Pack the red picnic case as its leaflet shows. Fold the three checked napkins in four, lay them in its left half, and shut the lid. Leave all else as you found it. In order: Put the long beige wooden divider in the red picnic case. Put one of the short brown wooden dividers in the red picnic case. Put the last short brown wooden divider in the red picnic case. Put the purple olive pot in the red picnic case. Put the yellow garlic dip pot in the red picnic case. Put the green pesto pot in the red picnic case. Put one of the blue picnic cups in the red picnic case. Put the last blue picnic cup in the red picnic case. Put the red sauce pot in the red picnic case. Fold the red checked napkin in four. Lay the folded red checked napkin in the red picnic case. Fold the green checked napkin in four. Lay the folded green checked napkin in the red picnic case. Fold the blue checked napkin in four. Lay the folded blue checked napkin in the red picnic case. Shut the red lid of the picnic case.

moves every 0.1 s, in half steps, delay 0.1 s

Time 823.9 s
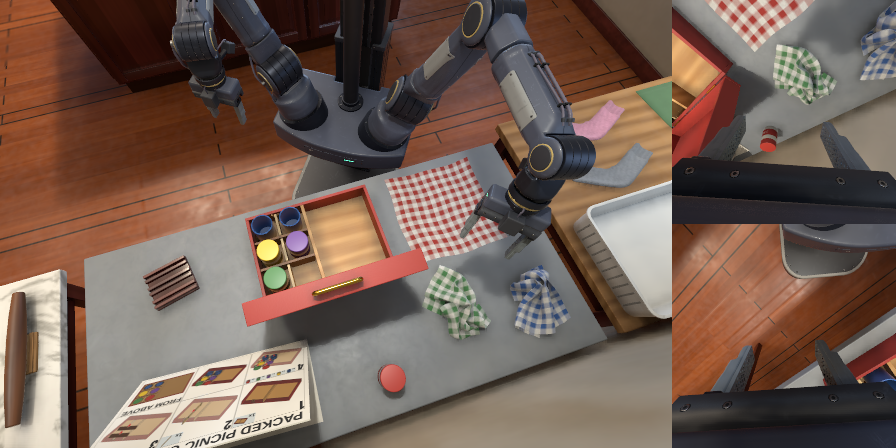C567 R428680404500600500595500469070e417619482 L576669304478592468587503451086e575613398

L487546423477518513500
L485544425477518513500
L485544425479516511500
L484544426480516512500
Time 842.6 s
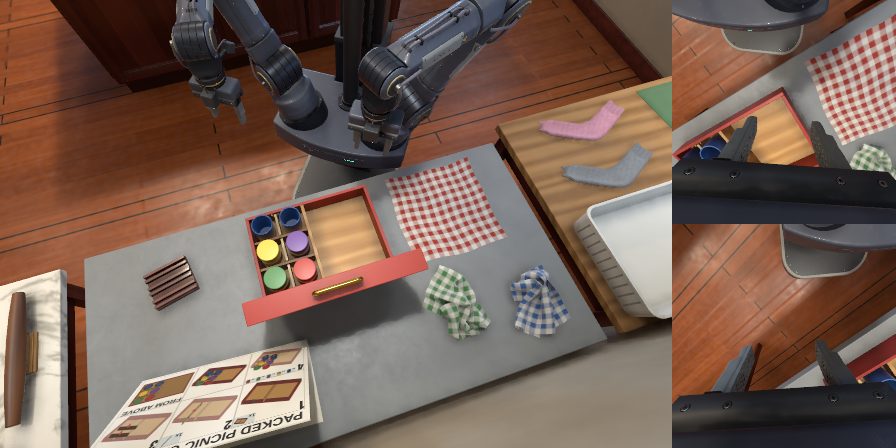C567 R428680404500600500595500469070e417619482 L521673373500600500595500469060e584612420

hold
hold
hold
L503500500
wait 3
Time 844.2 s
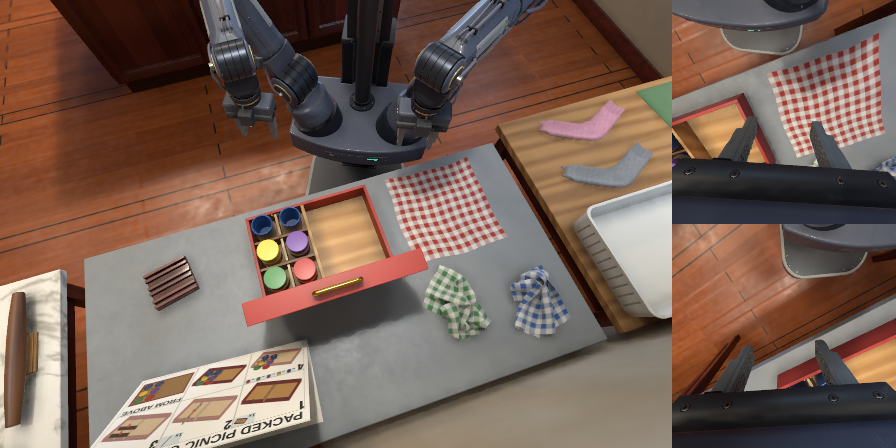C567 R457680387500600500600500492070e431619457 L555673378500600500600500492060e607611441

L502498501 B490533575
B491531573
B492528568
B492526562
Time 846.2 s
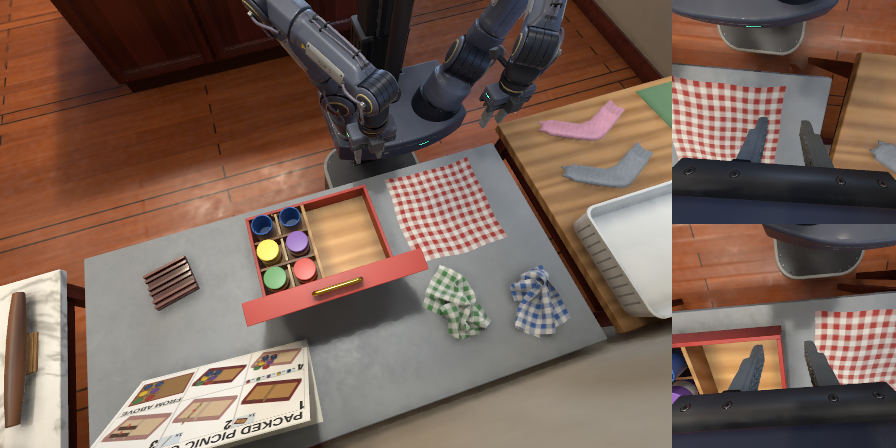C567 R524692378499600500596501529034e469613428 L603689401500600500596500530034e627610472

R560556517 L487574494
R562554515 L487574494
R556552513 L487572494
R549552513 L488568496
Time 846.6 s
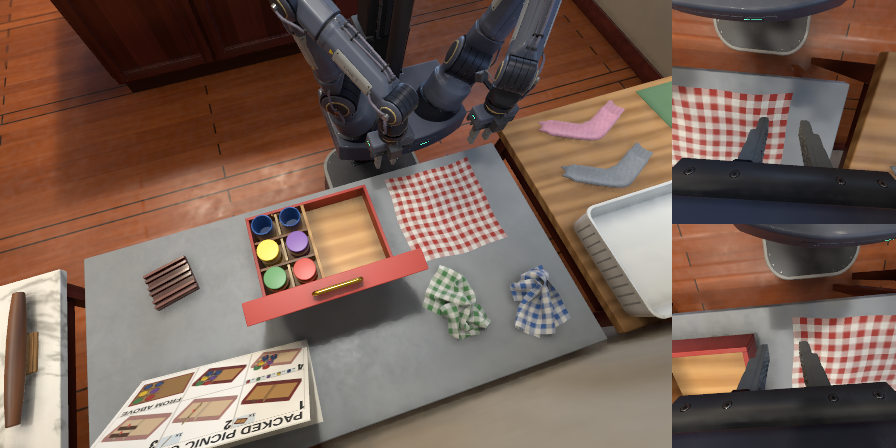C567 R537705381499600500596501529034e485608424 L600705400500600500596500530034e625609462

R537548511 L490560497
R527548508 L491556498
R515544504 L494546498
R506544502e546500487 L497540500
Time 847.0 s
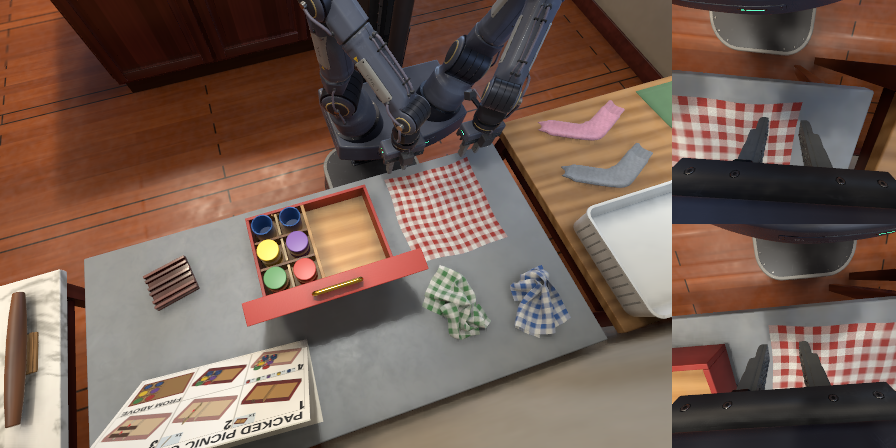C567 R544716383500600500596501529034e498607420 L598719399500600500596500530034e623609452

R500542503e543500488 L499534502
R500540503 L500530503
R499536502 L499524502
R499530502 L499520502
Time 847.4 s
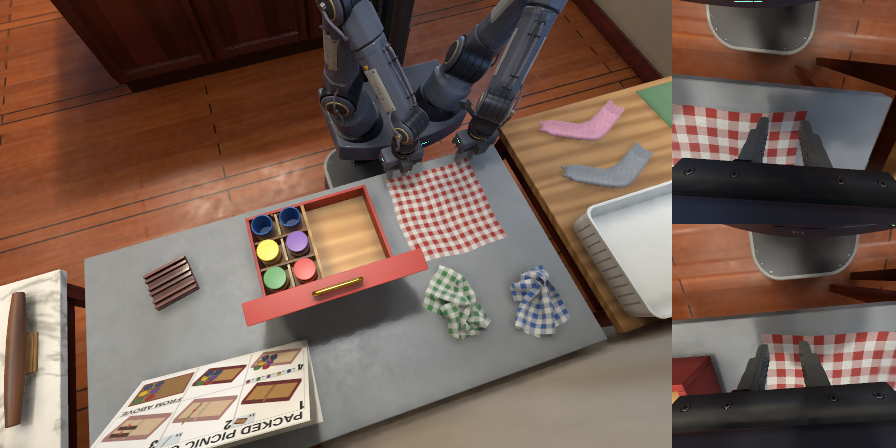C567 R544725383500600500596500529034e507607417 L598726399500600500596500530034e621610446

R499520502 L499514502
R500512503 L499510502
hold
R499502502
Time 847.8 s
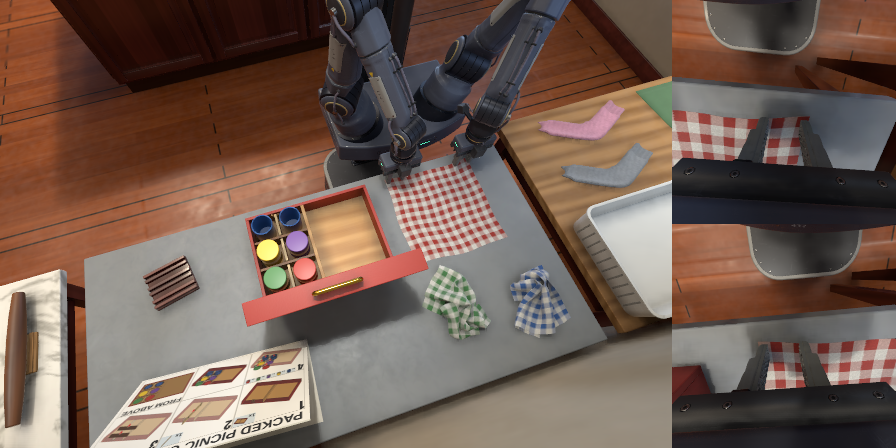C567 R544729383500600500596500530034e510608415 L598729398500600500596500530034e621611443

hold
hold
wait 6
R499502502 L499502502
L499504502
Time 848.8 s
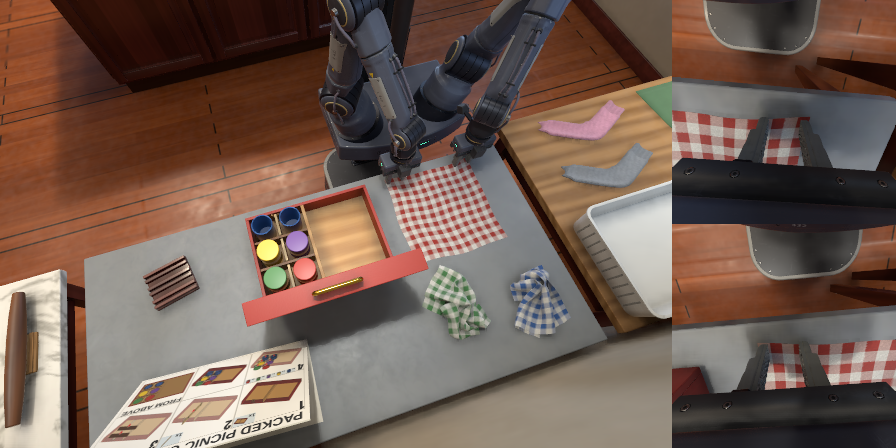C567 R544729383500600500596500529034e510608415 L598729398500600500596500530034e621611443

R499504502 L500504503
R502504501 L500504503
hold
R499504502
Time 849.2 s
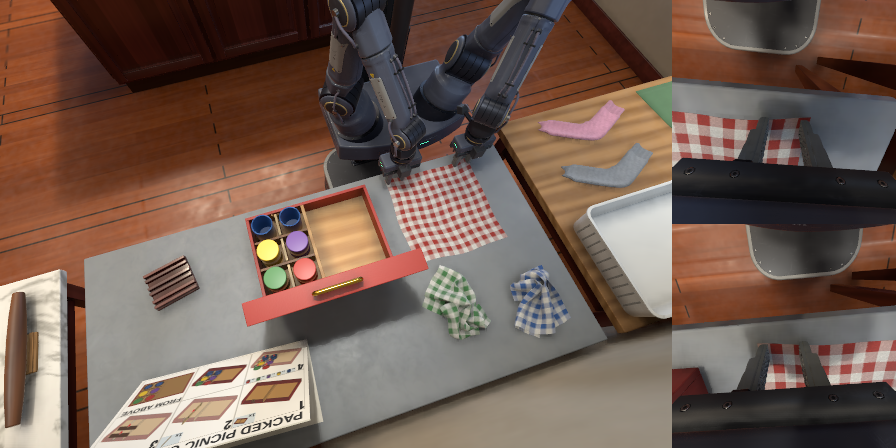C567 R544730383500600500596500530034e511608415 L598730398500600500596500530034e621611443

hold
R500504503500500500494 L499504502500500500494
R503502502 L496504502
R505502504500500500490 L494504501500500500490
R505504504 L493504499
R505504504500500500490 L493504499500500500490
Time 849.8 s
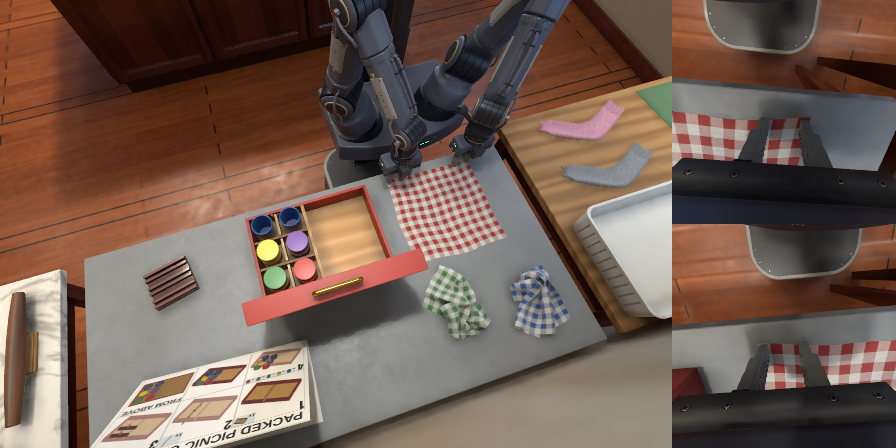C567 R545730383500600499596500529029e511608415 L597730398500600500596500530027e620611442

R503502502502500501494 L494502501500500500494
R505502504500500500490 L494502501500500500490
R505504504500500500500 L494504501
R505504504500500500496 L493504502500500500495
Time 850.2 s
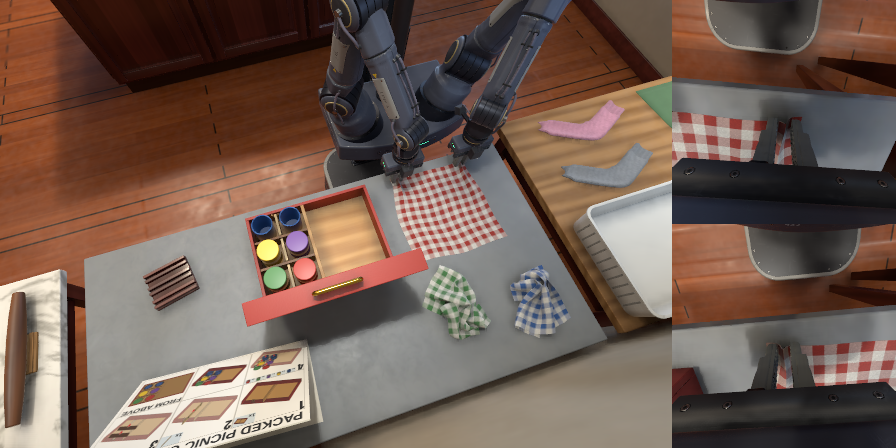C567 R546730383500600499596500529014e512608415 L596730398500600500596500530014e619611442

R505504504 L492504501
R505504504500500500497 L494502501502500501497
R505504504 L493502499
R502502504500500500495 L494504501500500500495
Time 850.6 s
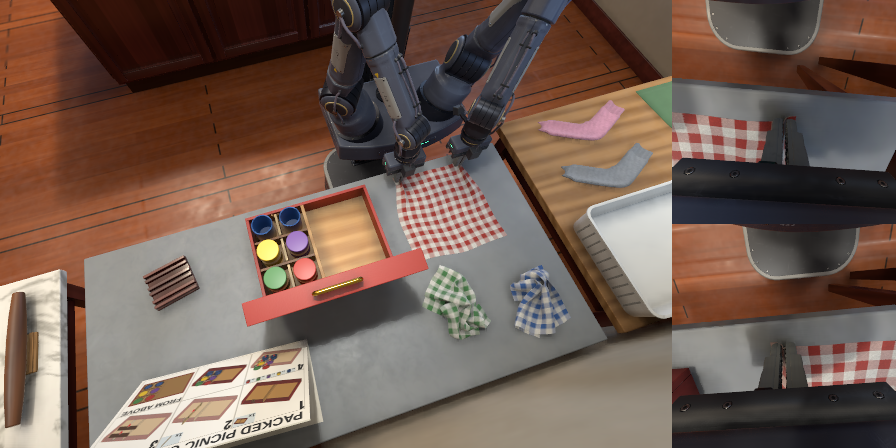C567 R547730384500600500596500529004e513608415 L595730398500600500596500530002e619611441

hold
R500504503
L499502502
hold
L499504502
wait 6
R499500502 L500500500
R500496500 L498496499
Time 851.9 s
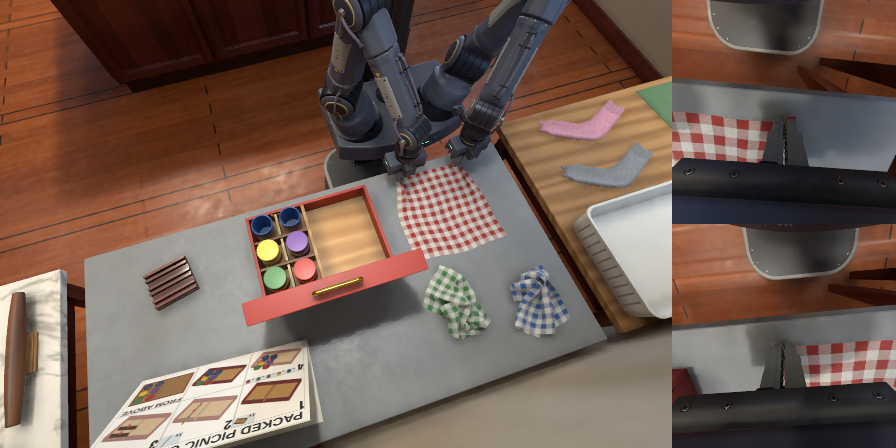C567 R548730384500600500596500529002e513608415 L594730397500600500595500530002e619611441

R500488497 L500490497
R501482496500498500500 L499482494
R503476492 L501476493
R504472488502498501500 L503470490
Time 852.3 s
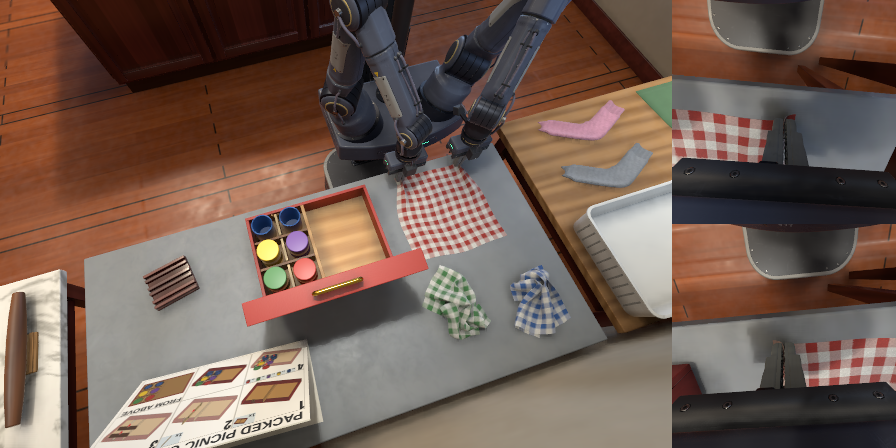C567 R548727383500600500595500530002e510608416 L594727396500600500596500530002e620610443

R504468485 L504468485502500501500
R504468482503500500500 L504468482
R505466478503500500500 L505468478503500500500
R507466475503500502500 L507466475503500500500
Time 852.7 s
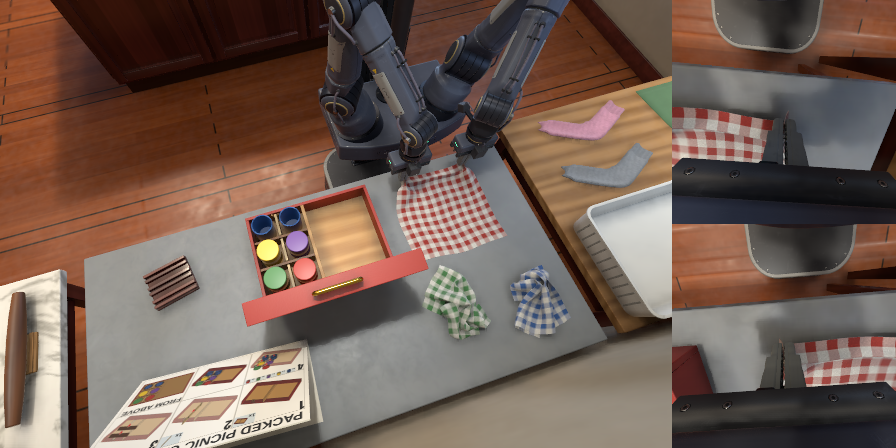C567 R549720379500600502595500530002e507607416 L595720393499600501596500529002e621610445

R507464472503500502500 L505464474504500501500
R507464472504500501500 L505464474504500501500
R507466472504500501500 L507466472504500501500
R509468469504500501500 L508468468503500502500
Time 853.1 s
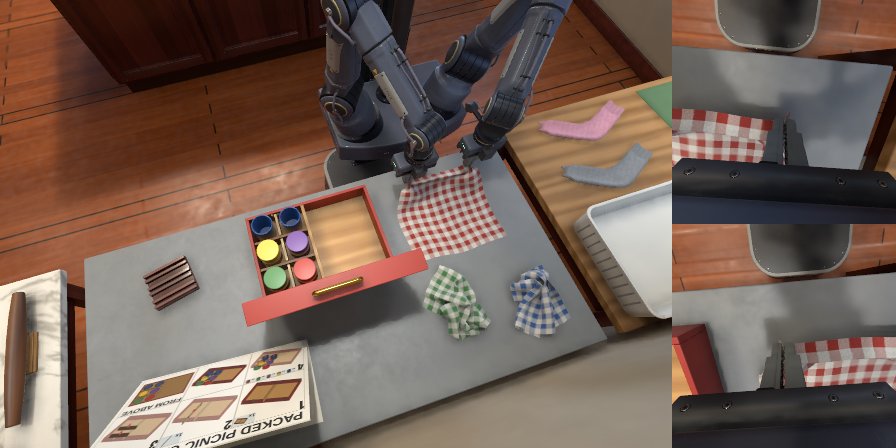C567 R551713373499600504595500530002e507608415 L597713387499600504596500530002e621610444

R509472466504500501500 L509472466503500502500
R507476465504500501500 L509474466504500501500
R510478465504500501500 L510476465504500501500
R511478463505500504500 L510478465504500501500
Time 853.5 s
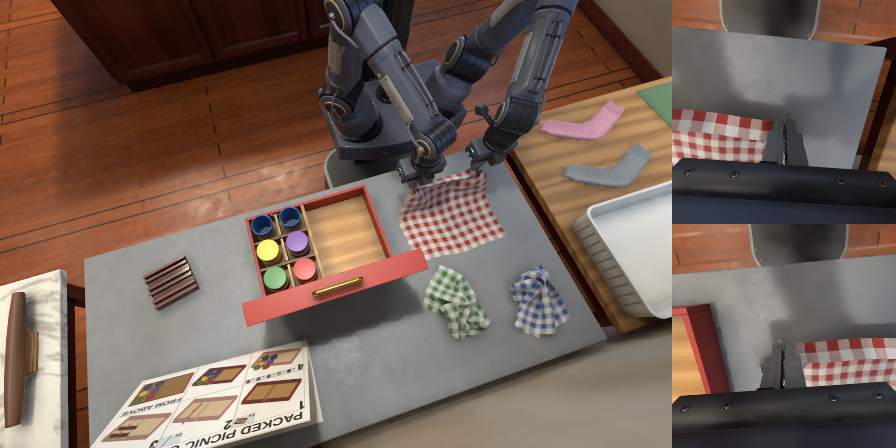C567 R553707365498600508595500530002e510609411 L599707379497600507596500529002e621612440

R510480462505500504500 L510480465506500502500
R510480462504500501500 L510480462506500502500
R509482469504500501500 L508484468504500501500
R508484473 L507484475503500500500
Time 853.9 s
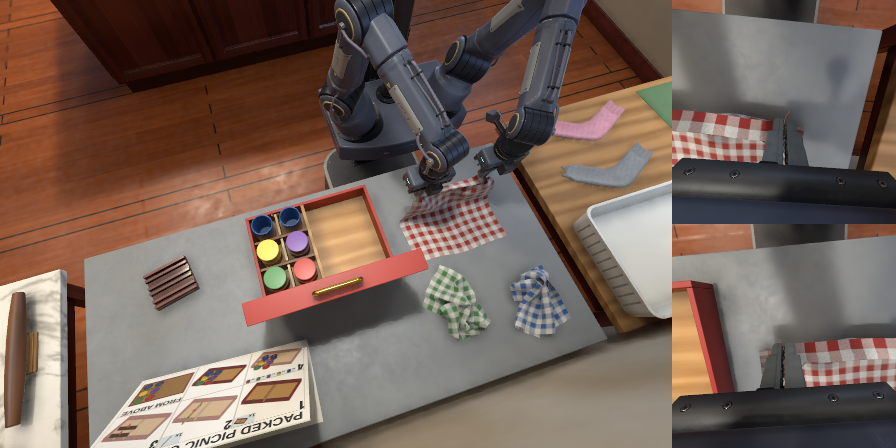C567 R555702357496599512595500530002e515611406 L601703371496599512596500529002e620614433

R505490481502500501500 L505488484503500500500
R503494490 L503494490
R501496496 L501496496
hold
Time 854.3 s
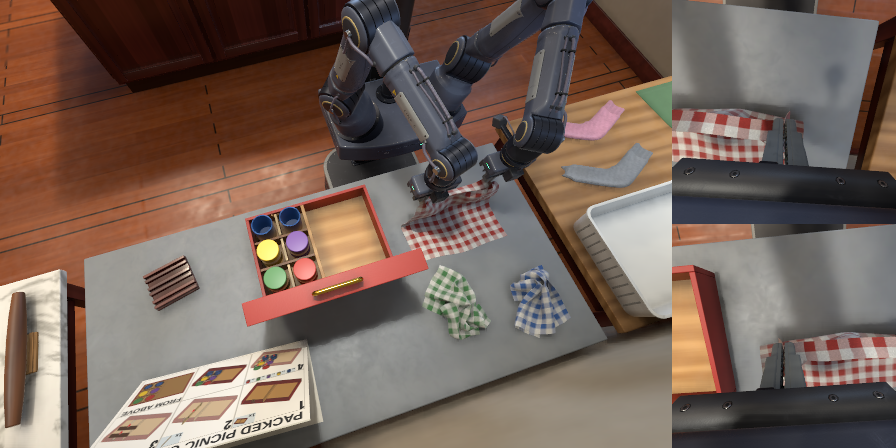C567 R557701353495599513595500530002e517612404 L602701367496599514596500529002e620615431

hold
hold
hold
R501502498503500500500 L500502497502500501500
R502504491506500502500 L502506491504500501500
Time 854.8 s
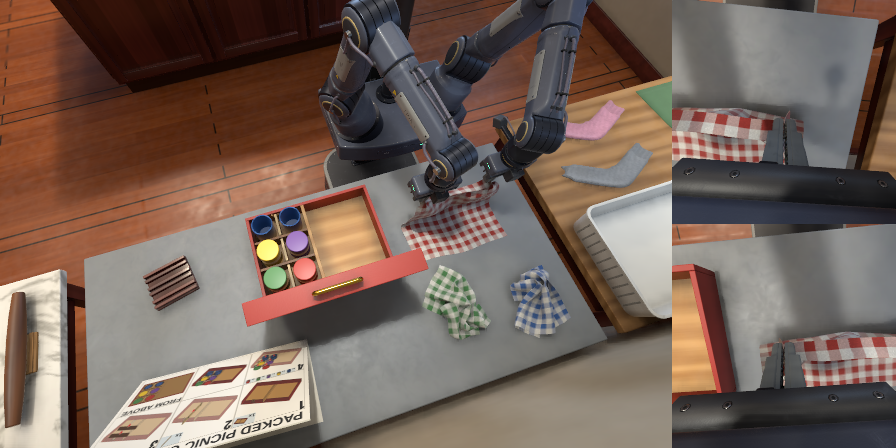C567 R556701353495599513595500530002e517612404 L602700367496599514596500529002e620615430

R504510482509500502500 L505510484508500503500
R505514478513500503500 L507512478512500504500
R507516472515500504500 L508516471516500505500
R509518469516500505500 L509520466516500505500
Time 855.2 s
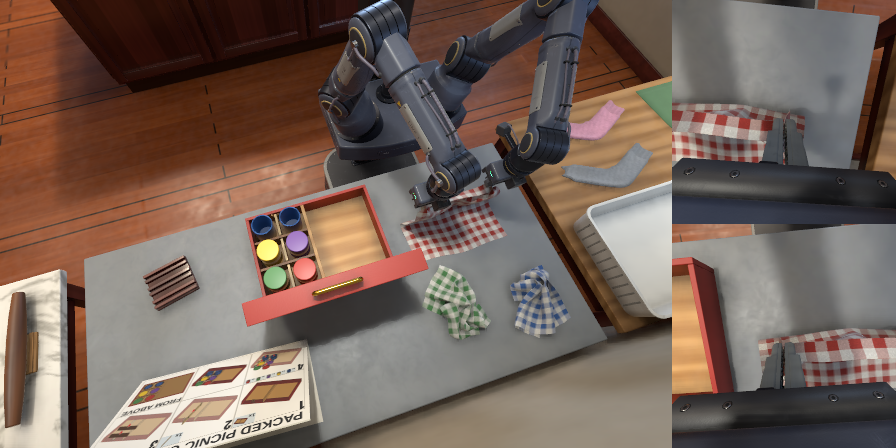C567 R558703349494597522595500530002e523617396 L603703363493598521596500530002e620620421

R509520469518500506500 L509520466516500505500
R509522466519500505500 L510520467516500505500
R508522468516500505500 L509522469516500505500
R508524473515500504500 L507524472515500504500
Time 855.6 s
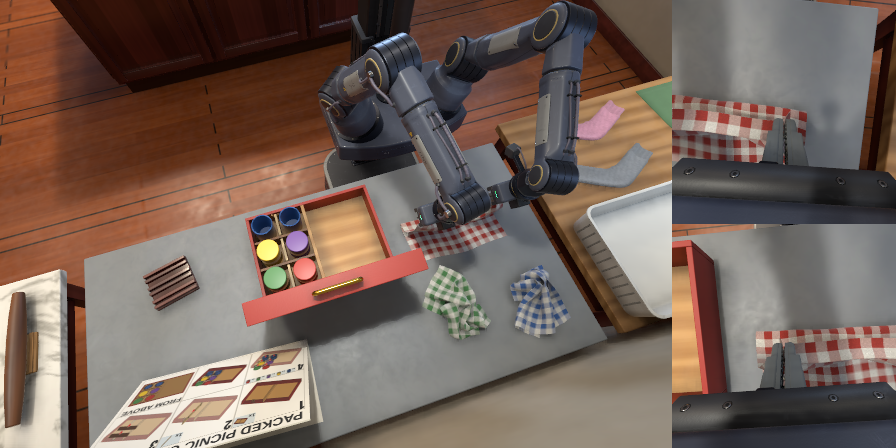C567 R560708341489593534595500530002e531628385 L606708355489594533595500530002e619629409

R507524478513500503500 L507524475513500503500
R506526477512500504500 L507524478512500504500
R506526477512500504500 L507526478512500504500
R506526479510500503500 L505526478512500504500
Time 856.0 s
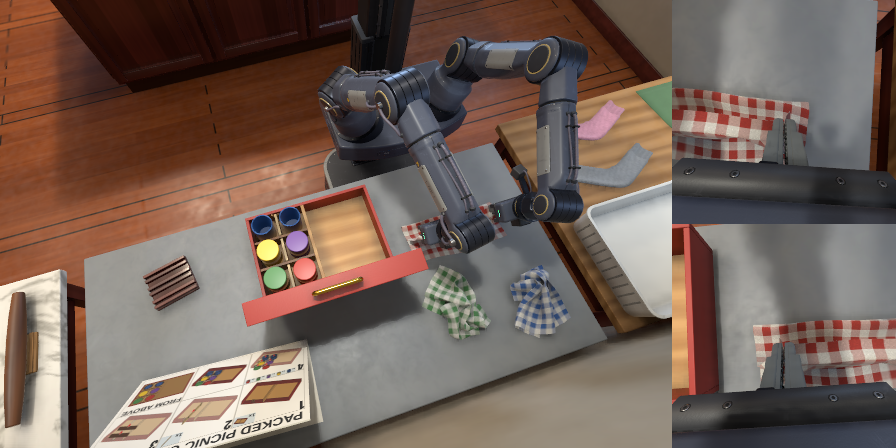C567 R561713335486589543595500530002e535639376 L607713349486589543596501530002e618640399

R505526481510500503500 L505526478510500503500
R504524482510500503500 L505526481510500503500
R504524485509500502500 L505524484509500502500
R506524487506500502500 L504524485507500501500
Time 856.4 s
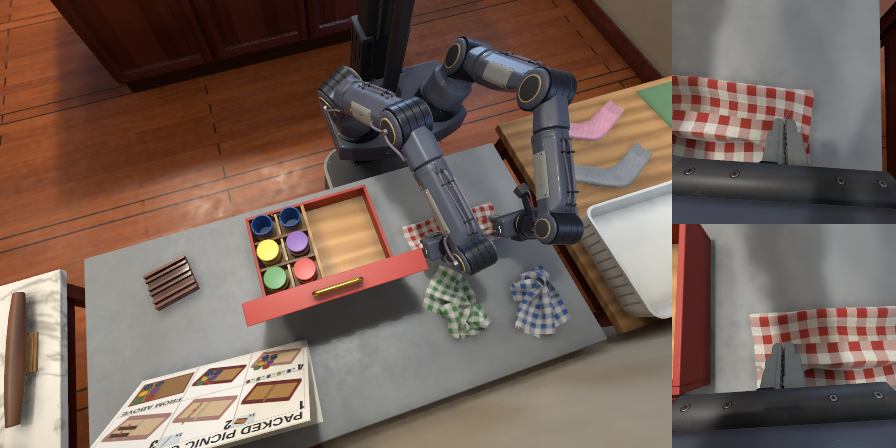C567 R563719331484585551595500530002e538650369 L609719344484585550595500530002e617652391

R504522488506500502500 L504522488504500501500
R502520491 L503522492504500501500
R501518493504502501500 L502518494503500502500
R502514494 L499516494503500502500
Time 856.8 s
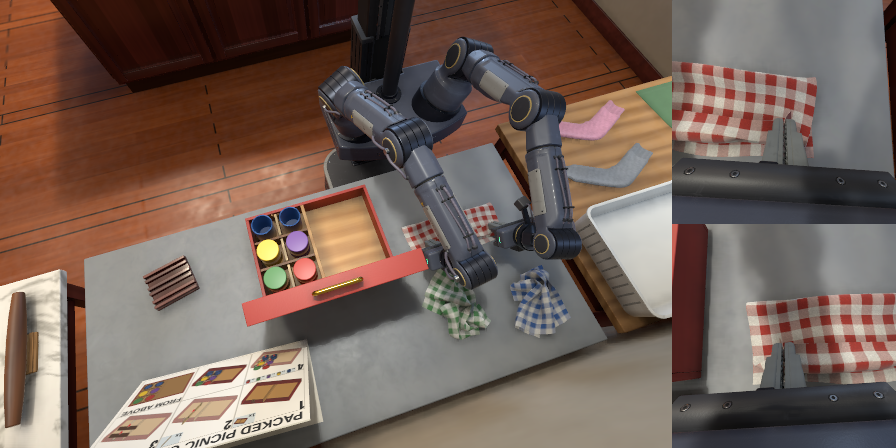C567 R563724328483583554595500530002e539658365 L610724341483583553595500530002e616660387

R500512497502500501500 L501510496
R498506499 L501508498
R500502500
hold
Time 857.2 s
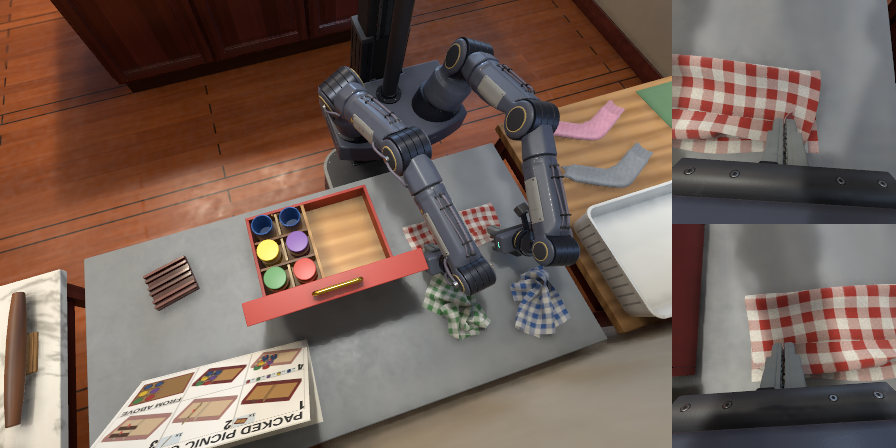C567 R564726327483582555596500530002e540662364 L610726340482582554595501530002e616663386

hold
hold
hold
R498494506 L499496504
R497490508 L499490507
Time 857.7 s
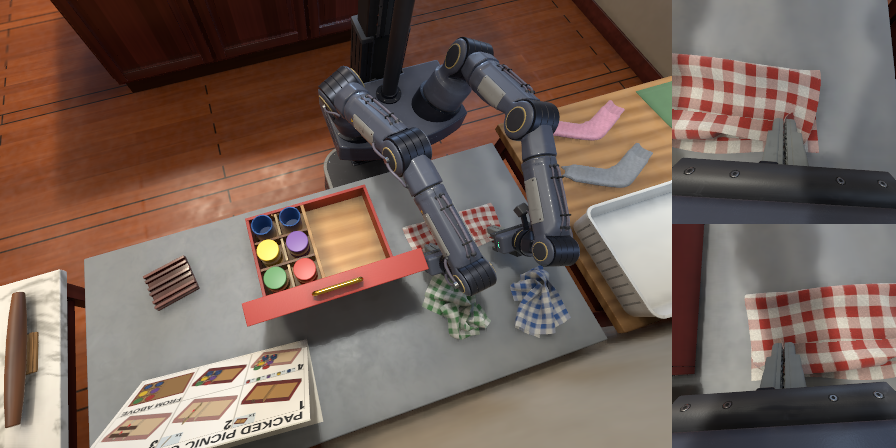C567 R564726327483582555596500530002e540661364 L610726340483582554595501530002e616663386

R495482509498500499500 L497482510498500499500
R496476512 L497474513
R495468516496500499500 L495468516498500499500
R492464519 L494464521497500498500
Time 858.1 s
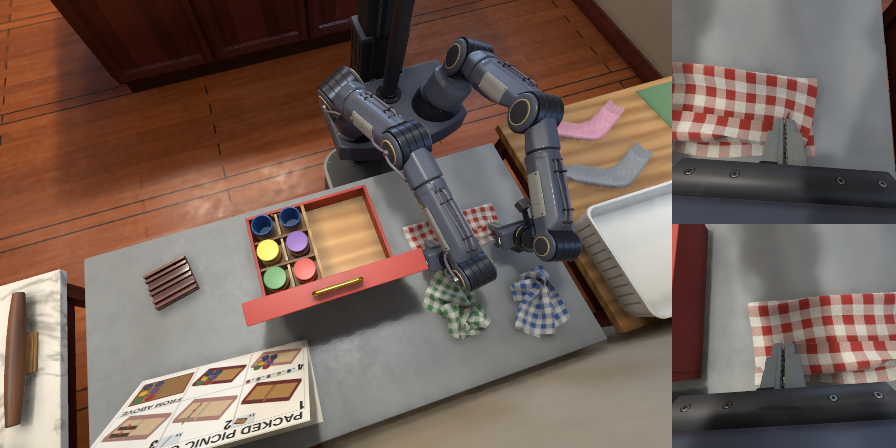C567 R563721329484583554596500529002e539654367 L609721343483583554595500530002e617657388

R493462522496498499500 L493462525
R491462524496500499500 L493460525496500499500
R492462527496500499500e496456528 L492462527496500499500
R491464528496500499500 L492462529496500499500
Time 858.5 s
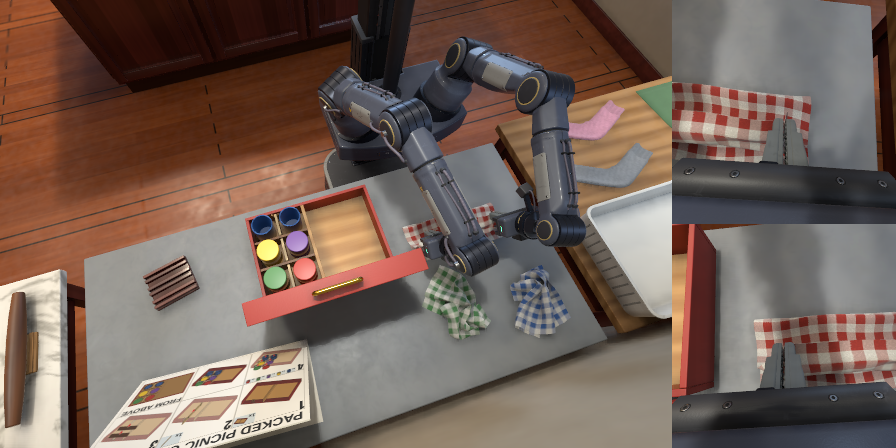C567 R561713334484585551595500530002e537644372 L608713348484585551595500530002e618646394

R492464532496500499500 L491464534496500499500
R491464534496500499500 L490464535496500499500
R487466536496500499500 L489468537497500498500
R487470536496500499500 L489472537497500498500
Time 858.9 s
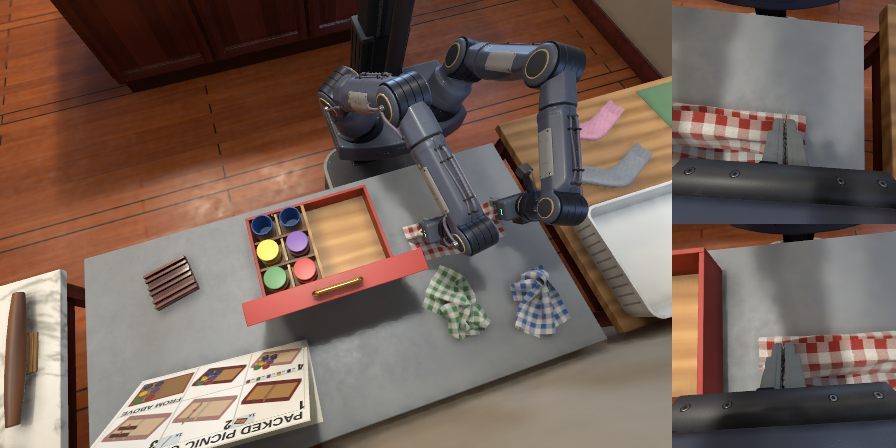C567 R559706341485586548595500530002e533633380 L606706355485586548595500530002e618635403

R488474541497500498500 L486476540496500499500
R487480543497500498500 L487478543
R487484543 L487484543497500500500
R488492539497500500500 L489492540498500499500
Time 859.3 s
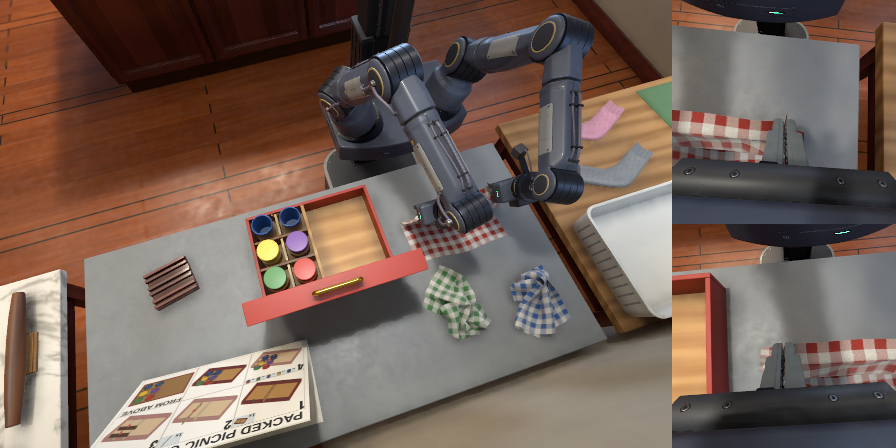C567 R557702349486588546595499530002e529624387 L603702363486588546595500530002e619627411

R490500535 L490502535498500499500
R491508534 L490508533
R491516531 L491514531
R491520528 L489518530
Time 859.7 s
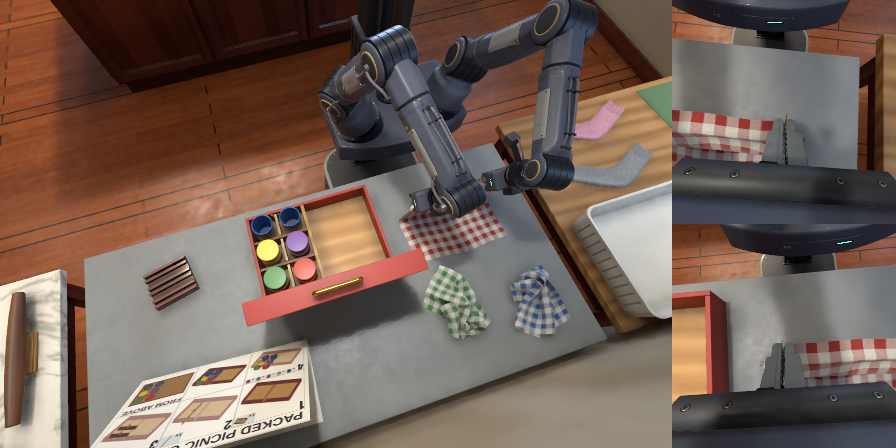C567 R555703356486588545595500530002e526621392 L601703370486588546595499530002e620623416

R492518527 L492518527
R493514522 L493514522
R495510516 L496510515
R497506510 L497506510
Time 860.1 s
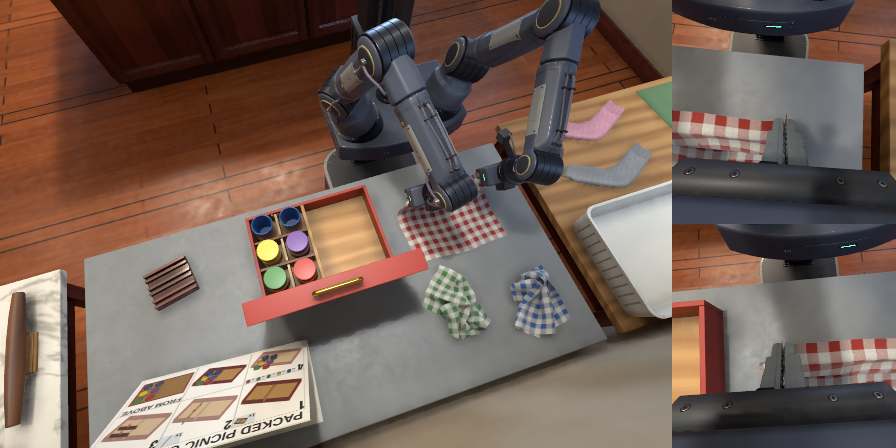C567 R553707361486588545595500530002e524619394 L600707375486588546595499530002e620622418

hold
L499500504
hold
hold
R500500497 L501500496
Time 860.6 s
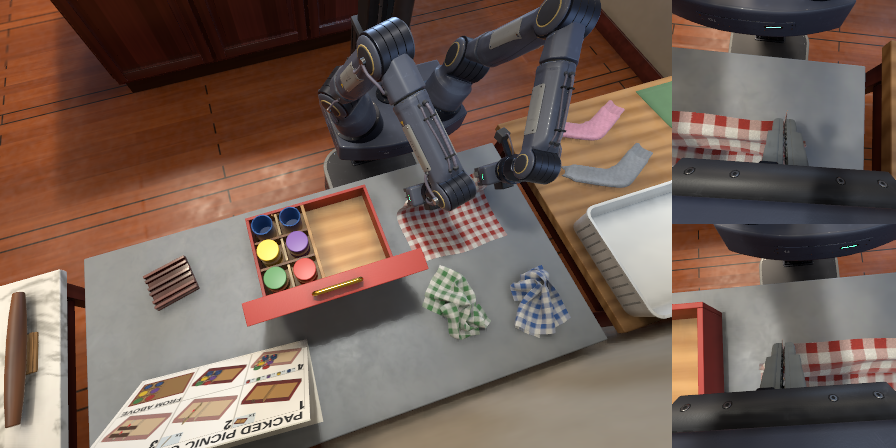C567 R553707361486588545595500530002e524619394 L599707376486588546595499530002e620622418

R501502493 L502502491
R504504485503500500500 L504504485502500501500
R506506479504500501500 L506504479504500501500
R508508473506500502500 L508508471506500502500
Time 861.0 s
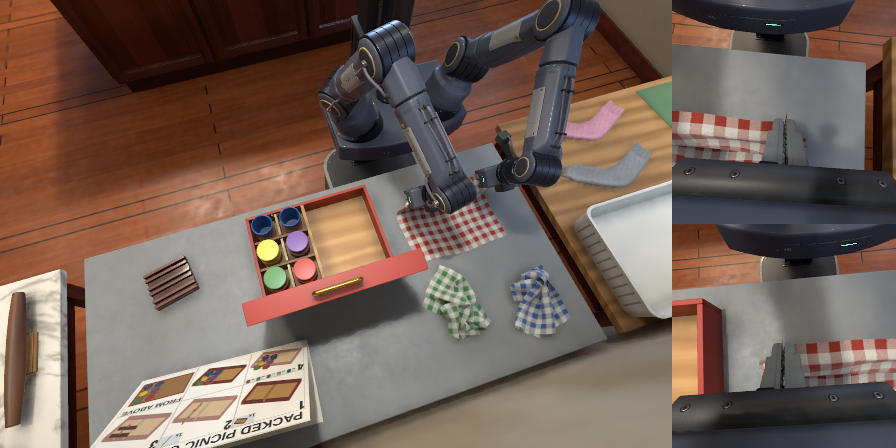C567 R554708359486587546595499530002e526621391 L600708373486587546595500530002e620624415

R510510467506500502500 L510510467506500502500
R510512467506500502500 L510514467506500502500
R509514472504500501500 L509516469
R509518472504500501500 L508520471503500502500
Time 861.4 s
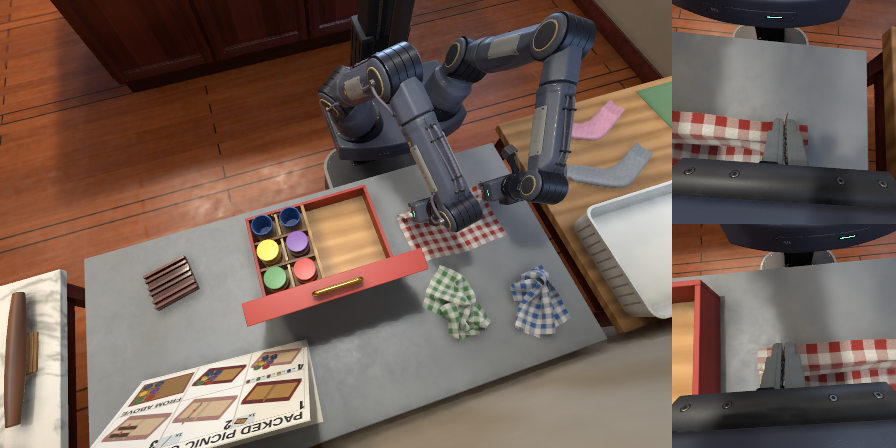C567 R556711352484585551595500530002e531628384 L602711365485585551596500530002e619631407

R507522472504500501500 L508522473504500501500
R507524472503500502500 L508524473504500501500
R508524473503500502500 L508524473504500501500
R509524476 L507522475
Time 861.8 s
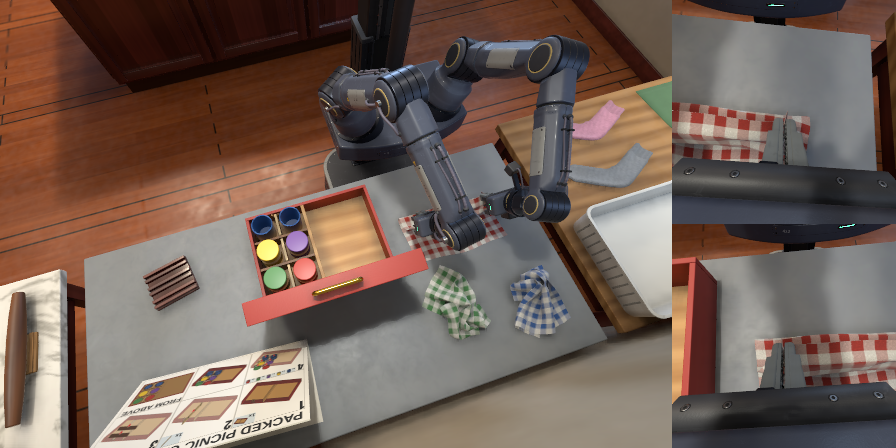C567 R558715345483583553595500530002e535636377 L604716359484583553595500530002e619639400

R506522477503500500500 L507522475502500501500
R506518477503500500500 L507520478502500501500
R506520477 L507520478
R506520479502500501500 L507518478502500501500
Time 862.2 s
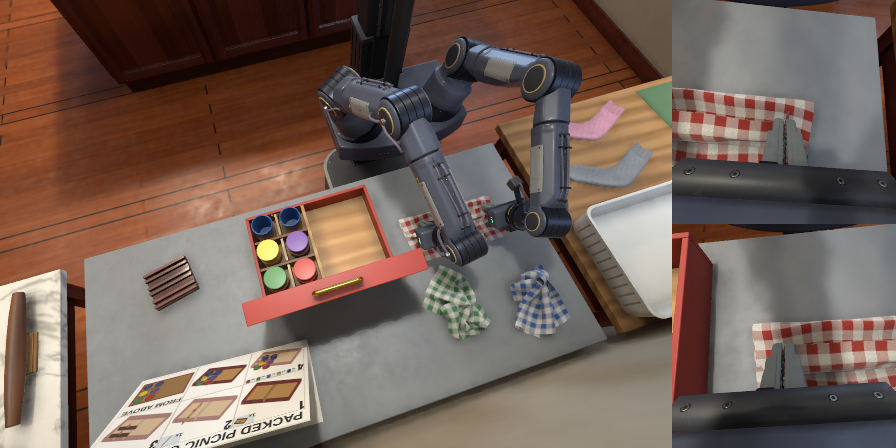C567 R560720340483582555595500530002e537644372 L606721353483582555595500530002e619646395

R506518479 L507516478
R506514479 L506514479
R505512481502500501500 L505512481501500498500
R504510482 L505510484
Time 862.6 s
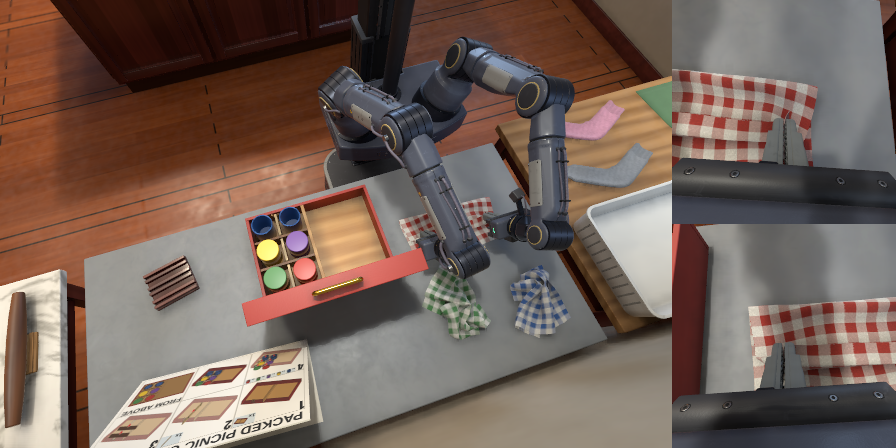C567 R561724335482581556595500530002e539652368 L608724348482581555595500530002e618653390

R505508484 L505508484502500501500
R504506488501500498500 L506504487502500501500
R503504490 L503504490
R501502493502500501500 L501502493
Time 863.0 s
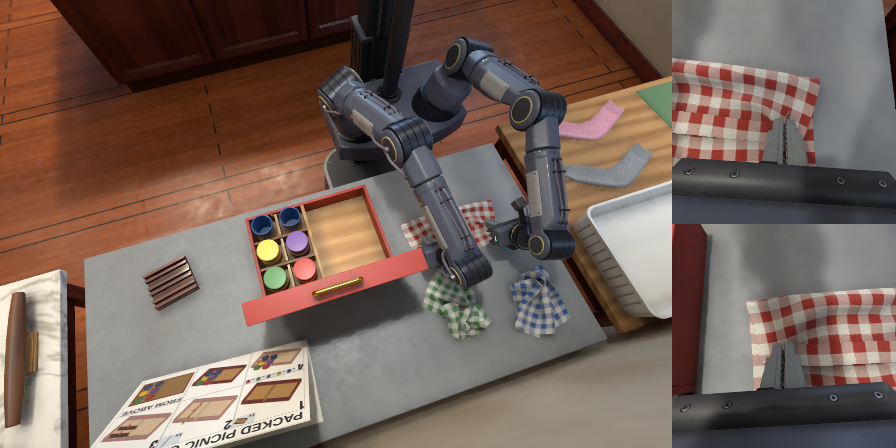C567 R562726331483580557595500530002e539657365 L609726345482580557595500530002e617659387

R501500496 L501502496
hold
R499500502
hold
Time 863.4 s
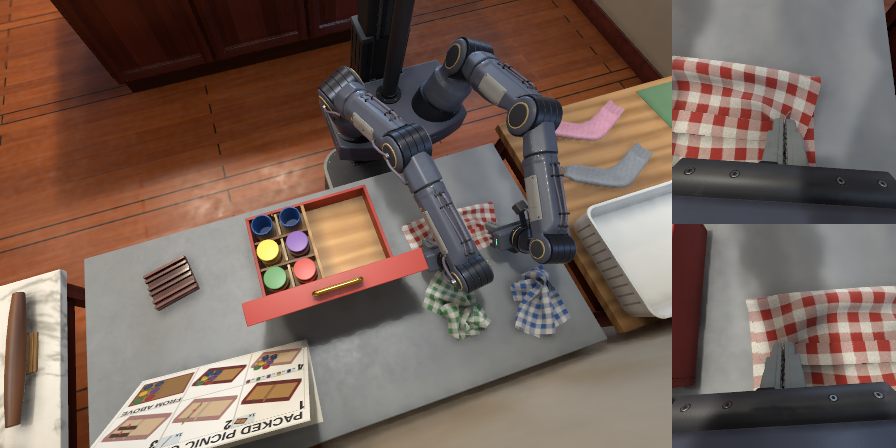C567 R563726330482580557595500530002e540659365 L609726343482580557595500530002e617661387

hold
R499498502500500500528 L500500503500500500528
hold
hold
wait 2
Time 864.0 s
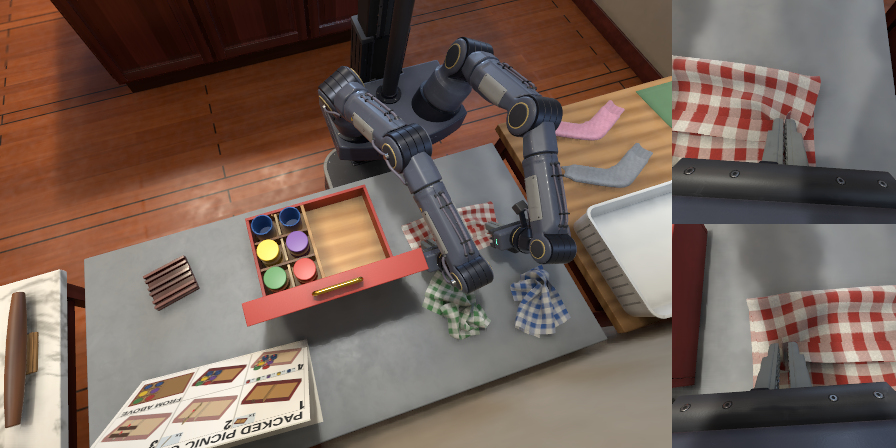C567 R563726330482580557595500530024e540660365 L609726343482580557595500530015e617661387

hold
hold
R499496502 L500496500
R497494500 L502492501
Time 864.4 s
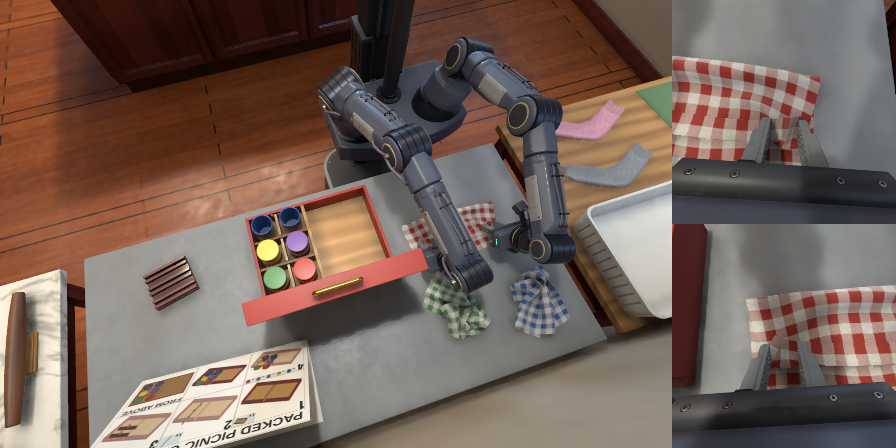C567 R563726330482580557595500530030e540659365 L609726343482580557595500530030e617661387

R497492498 L504490501
R495488496 L507484498
R495482496498500499500 L508480496498500499500
R495478493496500499500 L508474499494500498500
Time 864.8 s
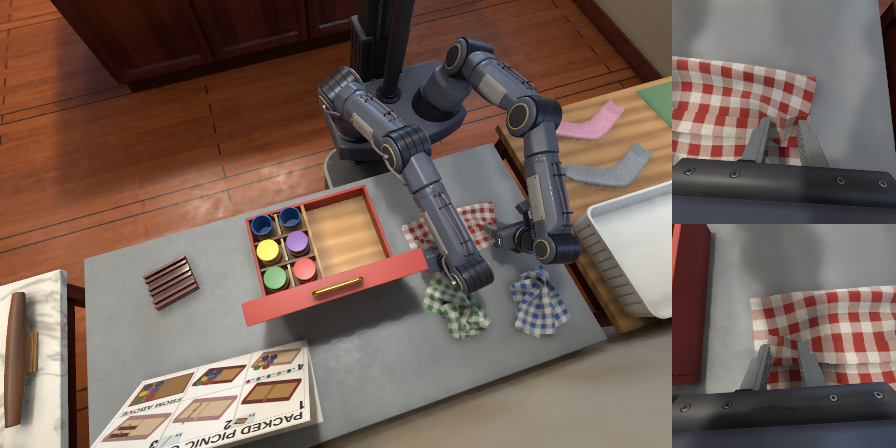C567 R562724329482580557595500530030e539659364 L611723342482581556595500530030e617661387

R497472495491500498500 L507466501488500496500
R498466499487500494500 L509460502484502495540
R499458504481500492500 L508452509479504494540
R503454510475500493530e493422545 L510446520475506493540
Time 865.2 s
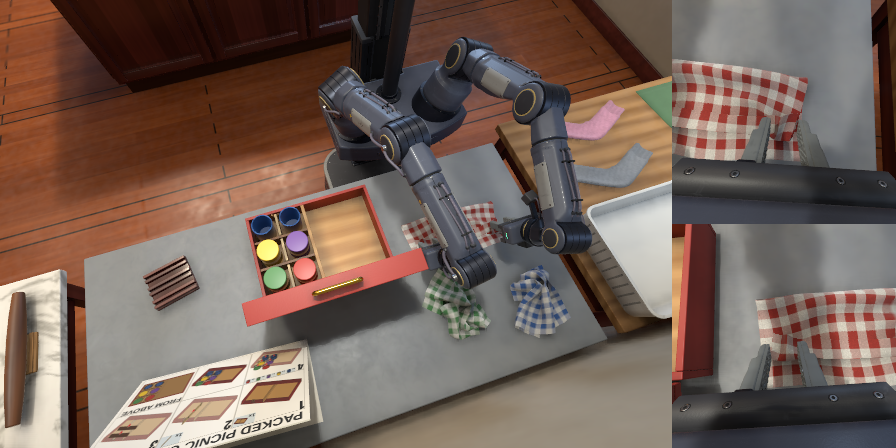C567 R562717328485586549595499530030e537650368 L613715343486587547596500528034e618649392

R505450522472500493500e490410561 L513438536474510495540
R510448536471500492500e483406570 L514436550474516497540
R512444550469500491500e474406584 L516434561476520499537
R516442561469500491500e468410592 L520430569477522497500
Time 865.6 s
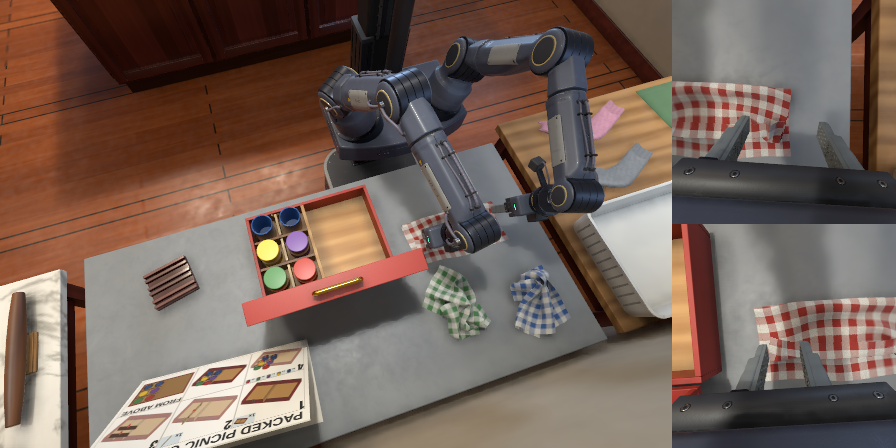C567 R564706334491595529595500530050e533629384 L616702352493595531598502518091e621628411

R518442565469500491500e461420594 L520428572478522498500
R516444564472500491500 L517430569478522498500
R515448558475500490500 L518432570478522498500
R511458547479500494500 L515434568478522498500
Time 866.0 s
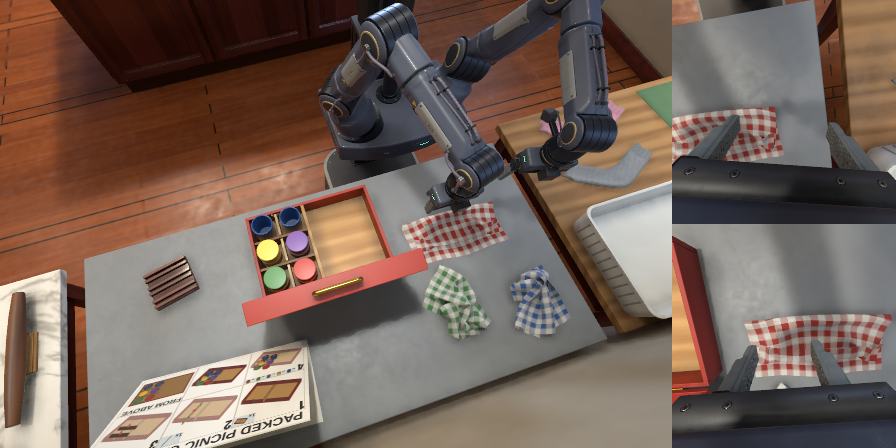C567 R567694348498600508595499530060e523614404 L620687368498599515600502501099e625614436

R508470535485500496500 L516438561480520500500
R505480522490500497500 L512446553483518499500
R501490511 L509462537488512499500
L506476525493508499500
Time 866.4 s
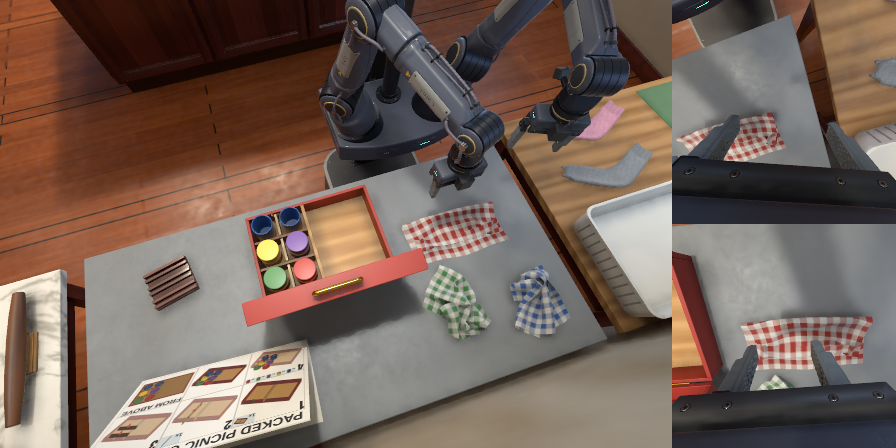C567 R569690353500600500596500530060e519610410 L623676379500600502599500488099e627610455

L503488512
hold
hold
R497500500500496500500 L496502499500504500500
